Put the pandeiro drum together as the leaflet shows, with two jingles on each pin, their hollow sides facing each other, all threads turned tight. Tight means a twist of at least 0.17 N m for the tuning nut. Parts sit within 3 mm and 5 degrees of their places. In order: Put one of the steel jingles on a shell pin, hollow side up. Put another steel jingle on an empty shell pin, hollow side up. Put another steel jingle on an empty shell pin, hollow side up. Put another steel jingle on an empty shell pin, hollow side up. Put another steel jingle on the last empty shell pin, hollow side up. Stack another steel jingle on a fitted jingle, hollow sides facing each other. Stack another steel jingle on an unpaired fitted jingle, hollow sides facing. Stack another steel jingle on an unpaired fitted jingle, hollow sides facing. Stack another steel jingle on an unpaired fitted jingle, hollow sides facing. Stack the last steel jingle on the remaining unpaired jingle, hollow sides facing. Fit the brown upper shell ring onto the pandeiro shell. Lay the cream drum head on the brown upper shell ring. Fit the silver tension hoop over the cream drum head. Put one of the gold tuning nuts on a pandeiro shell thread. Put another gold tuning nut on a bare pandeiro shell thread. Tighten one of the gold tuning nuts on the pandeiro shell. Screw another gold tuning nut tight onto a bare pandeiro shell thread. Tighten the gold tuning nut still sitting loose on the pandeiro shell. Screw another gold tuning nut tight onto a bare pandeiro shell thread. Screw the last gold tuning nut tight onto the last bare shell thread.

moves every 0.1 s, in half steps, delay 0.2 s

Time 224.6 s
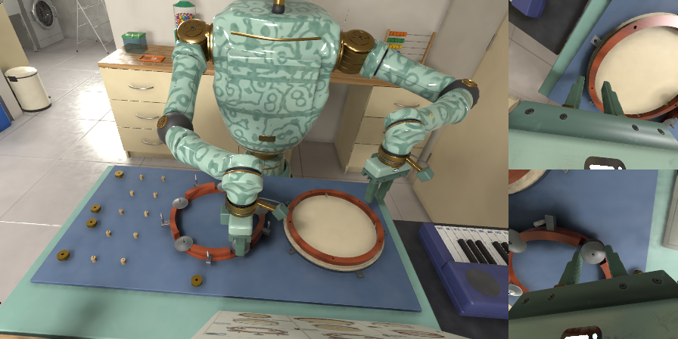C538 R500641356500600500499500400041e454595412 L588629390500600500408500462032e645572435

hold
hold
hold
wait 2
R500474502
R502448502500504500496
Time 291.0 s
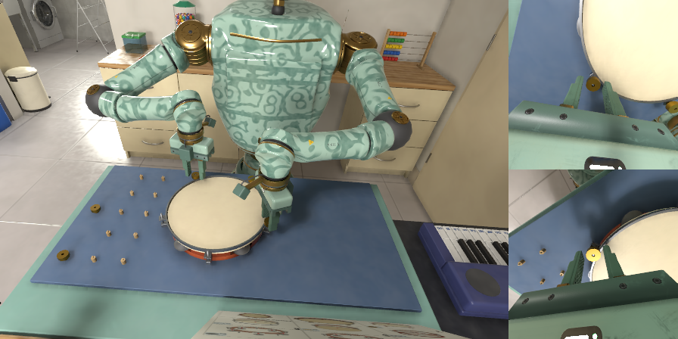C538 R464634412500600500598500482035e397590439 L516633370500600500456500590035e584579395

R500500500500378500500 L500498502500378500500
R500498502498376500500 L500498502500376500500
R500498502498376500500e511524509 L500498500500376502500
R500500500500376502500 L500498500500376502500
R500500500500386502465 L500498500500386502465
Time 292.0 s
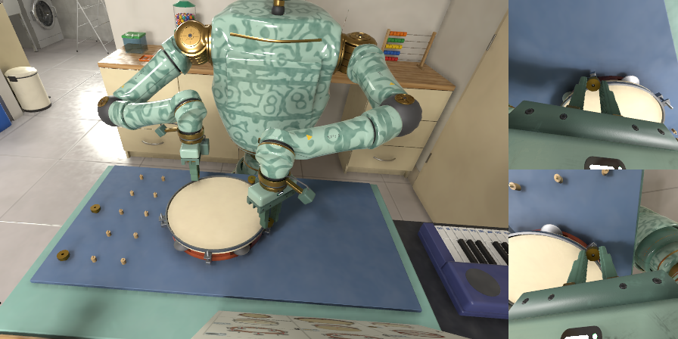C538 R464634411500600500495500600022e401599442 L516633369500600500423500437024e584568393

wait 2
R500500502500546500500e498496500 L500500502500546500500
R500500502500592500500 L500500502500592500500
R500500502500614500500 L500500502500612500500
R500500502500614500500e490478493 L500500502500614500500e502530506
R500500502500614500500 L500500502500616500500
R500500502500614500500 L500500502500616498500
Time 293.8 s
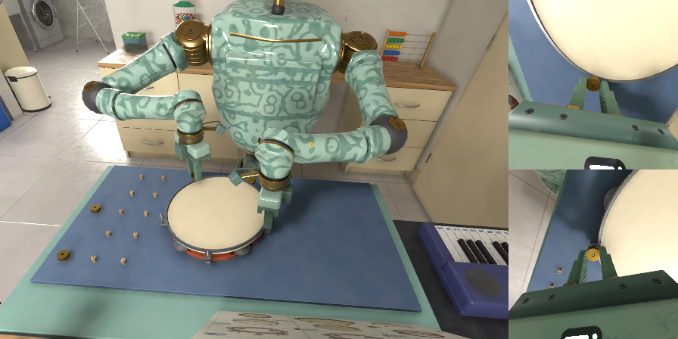C538 R464634411500600500558500419022e397586437 L516633370500600500531500595023e584583396

R502500502500614500500 L500500500502614500500e493526510
R502500502500614500500 L500500500500614500500
R502500502500614500500 L502500502500614500500
R502500502500614500500 L502500502500614500500
R502500500498614500500 L500500502500614500500e491524513
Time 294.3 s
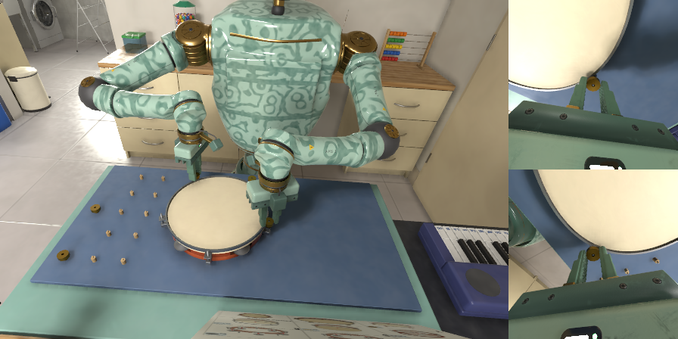C538 R464634411500600500460500408022e396583436 L516633370500600500597500523023e582589398

R502500500498614500500e498496500 L500502502500614500500
R502500500500614500500 L500502502500614500500
R502500500500614500500 L500502502500614500500
R502500500500614500500 L500502502500614498500
R502500500500606500513 L500502502500608498511e487520513
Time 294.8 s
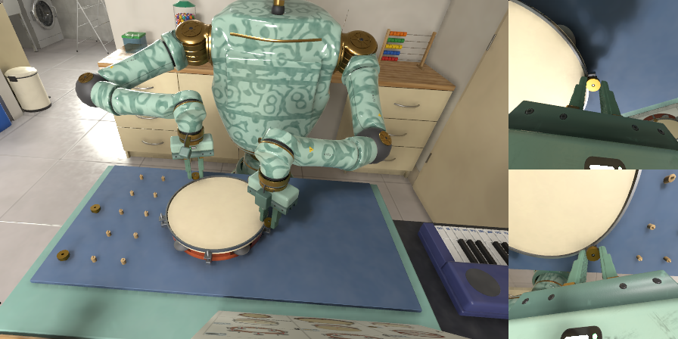C538 R464634411500600500401500486022e395580435 L516633370500600500570500429023e580594401

R502500500500568500500 L500502502502570500500
R500500500498528500500
L502498500500504500500
L500498500
hold
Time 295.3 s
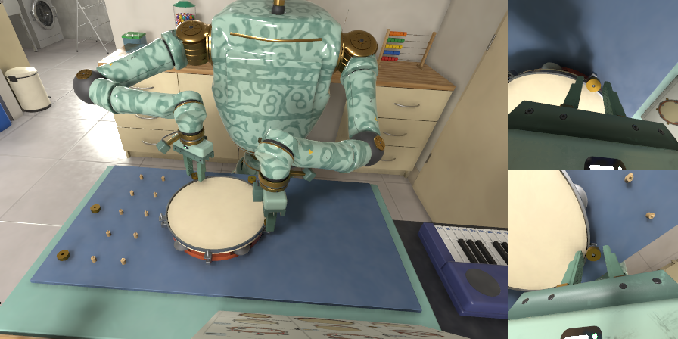C538 R464634411500600500416500555035e395578435 L516634370500600500506500400034e578598403

hold
hold
R500500502500450500500 L500498502500450500500
R500500502500402500500 L500498502500400500500
R500498500500380500500 L502498500498378500500e511482489
R502498500500378500500 L500500500498378500500
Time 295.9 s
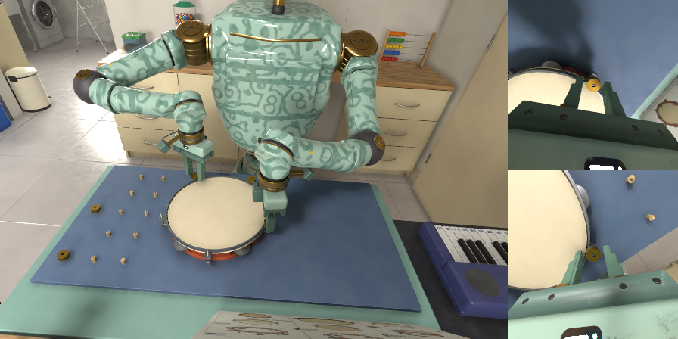C538 R464634411500600500410500544035e395578435 L516634370500600500518500402034e578597403

R502500502500376500500e504520504 L500500502500376502500
R500500502500376502500 L500498500500376502500
R500500500500378502500 L500498500500378502500
R500498500500376500500 L500498500500376500500
R500500502500374500500 L500500502500374500500e506482494
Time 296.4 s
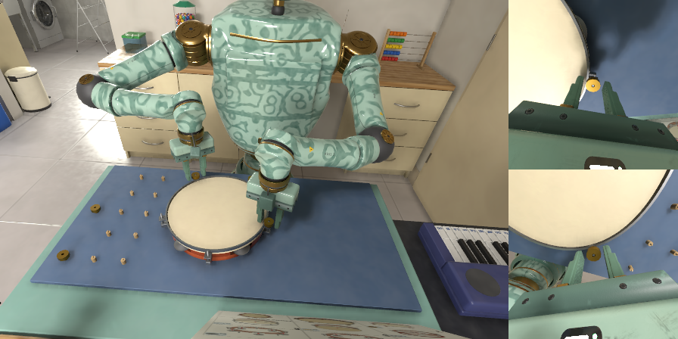C538 R464634412500600500420500440035e395582436 L516634370500600500596500471034e581592400

R500500502500376500500 L500498502500376500500
R500500500500376500500e506520506 L500498502500376500500
R500500500500378500500 L502498500500376500500
R500500500498378500500 L500500500500378502500
R500498502498376500500 L500498500498376502500
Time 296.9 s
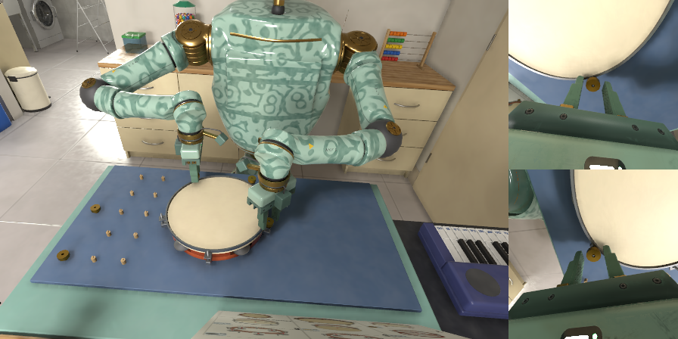C538 R464634411500600500519500402035e396585437 L516634370500600500567500574034e583586397

R500498502500378500500 L500498502500378500500
R500498500500376500500e508522507 L500498502500376500500e502480494
R500500500500376500500 L500498500500376500500
R502500502498378500500 L500498500500376502500
R500500502498378500500 L502498500500378502500
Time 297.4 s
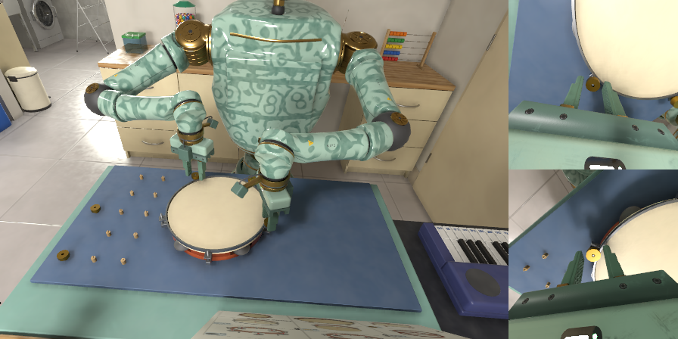C538 R464634411500600500596500473035e397589439 L516634370500600500464500593034e584580395

R500500500500376500500e509522509 L502500502500376502500
R500500500500378502500 L500500502500378500500
R500498500500376500500 L500498500500376500500
R500498502500376500500e511526509 L500498500500376502500
R500500502500384500465 L500498502500384502465
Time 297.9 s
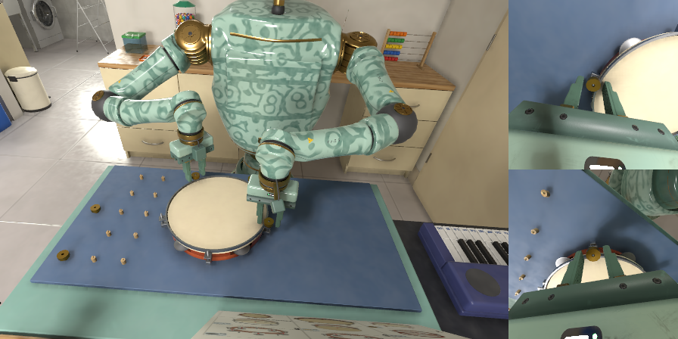C538 R464634411500600500567500574035e399595441 L516634370500600500400500508034e584573394

R502500502500426500500 L500498502500424500500
R500500500500470500500 L500498500500470500500
hold
hold
hold
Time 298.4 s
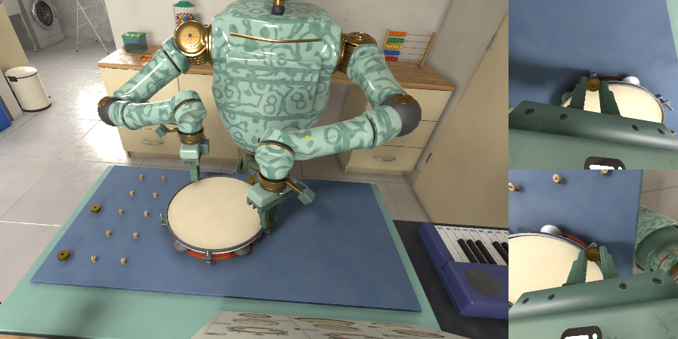C538 R464634412500600500495500600024e401599442 L516634370500600500424500435022e584568393

hold
R500500500500546500500 L500498502500544500500e502516502
R500500500500590500500 L500498502500588500500
R500500500500608500500 L500498502500608500500
R500500500500610500500e492482493 L500498500500612500500
R500500500500610500500 L500498500500610500500
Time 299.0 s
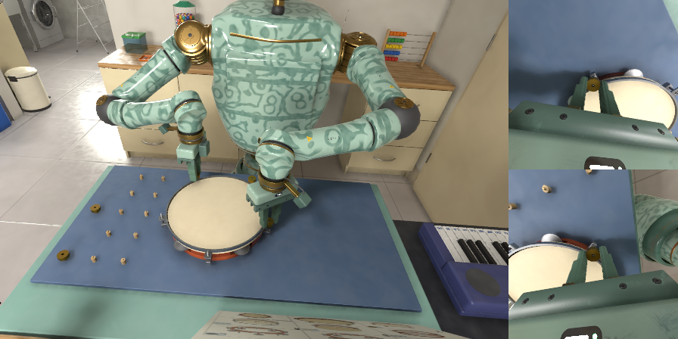C538 R464634412500600500525500597024e400597442 L516634370500600500408500461022e584571393

R500500500500612500500 L500498500500612500500
R500500500500612500500 L500498500500612498500
R500500500500612500500e494484494 L500498502500612498500
R500500500500610500500 L500500502500610498500
R500500500500610500500 L500498502500610500500e497526508
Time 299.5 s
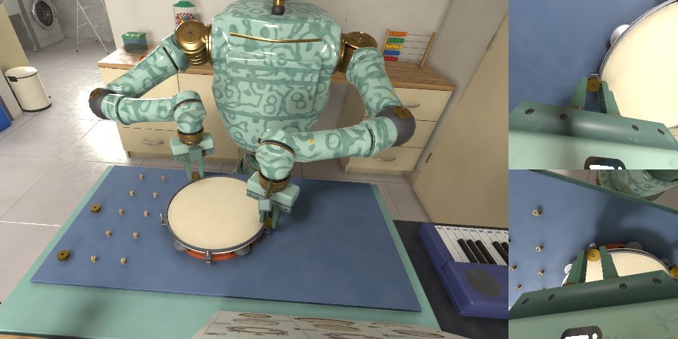C538 R464634411500600500595500531024e398592440 L516634370500600500418500557022e584576394

R500500500500610500500 L500498502500610500500
R500500500500610500500 L500498502500610500500
R500500500500610500500 L500500500500610498500
R500500500500610500500e498492496 L500500500500610498500
R500500500500610500500 L500500500500610500500
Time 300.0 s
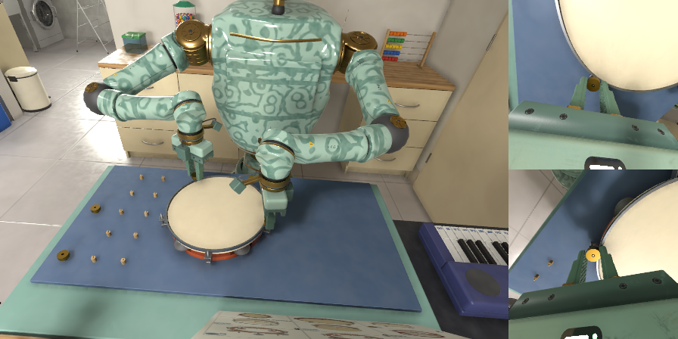C538 R464634411500600500578500438024e397587438 L516634370500600500502500600022e584582396

R500500500500608500500 L500500500500608500500
R500500500500594500500 L500500500500594500500e493522510
R500500500500576500500 L500500500500576500500
R500500500500568500500 L500500502500568500500
R500500500500566500500 L500500502500566498500
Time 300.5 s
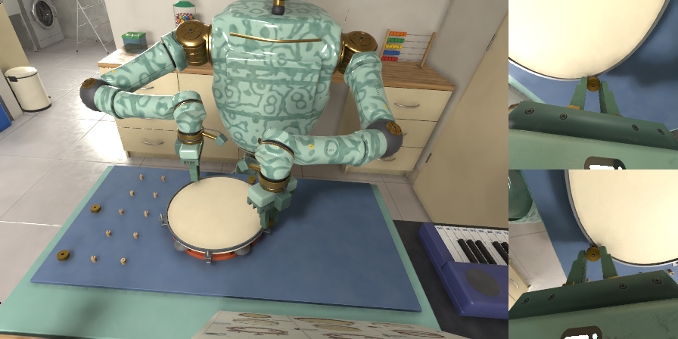C538 R464634411500600500495500400024e396584437 L516634370500600500582500557022e583587398

R500500500500568500500 L500500502500568498500
R500500500500568500500 L500500502500568500500
R500500500500566500500 L500500500500566500500
R500500500500564500500 L500500500500564500500
R500500500500548500500 L500500500500548500500e494514506
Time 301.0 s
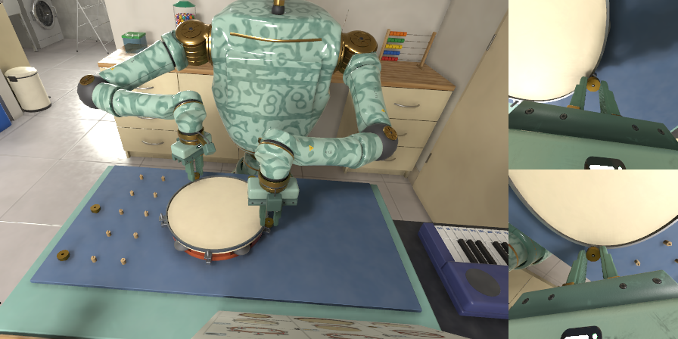C538 R464634411500600500439500421024e396582436 L516634370500600500600500499022e582590399

R502500500500534500500 L500500502500534500500
R500500502500524500500 L500500502500524500500
R500500502500522500500e500504504 L500500502500524500500
R500500500500492500500 L500498500500492500500
hold
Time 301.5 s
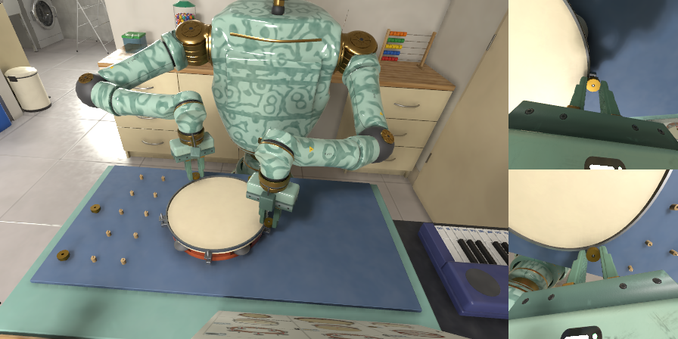C538 R464635411500600500413500451024e395581435 L516634370500600500592500461022e581592400

L500498500500490500500
hold
hold
R500500500500522500500 L500498500500520500500
R500500500500544500500 L500500502500542500500
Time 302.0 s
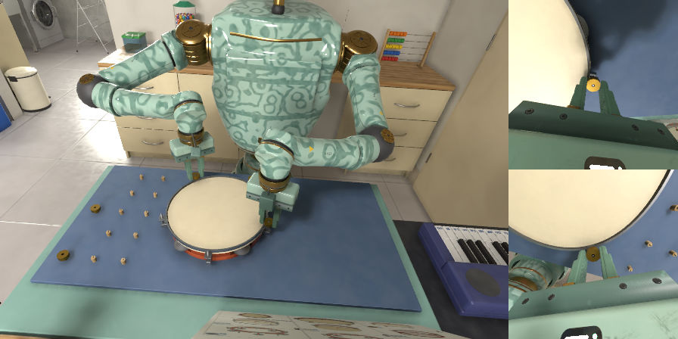C538 R464635411500600500414500449023e396581436 L516634370500600500593500463022e581592400

R500498500500554500500 L500500502500554500500
R500498502500552500500 L500500502500552500500
R500498502500534500500 L500498500500534500500
hold
R500498500500504500500
